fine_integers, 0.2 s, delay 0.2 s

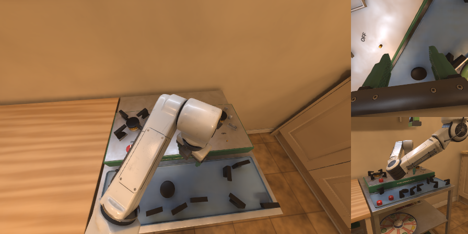R 663 180 900, 1 0 -100, -56 -83 0, 70. Base. Head 10 54. Camera 514 208 1328, 58 10 -81, 17 -98 0
66271,18029,90010,30034,-9194,144,7049,0,0,0,1751,9414

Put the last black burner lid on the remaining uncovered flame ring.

56977,23403,85320,30015,-9193,21,7049,2,-1,0,1747,9412
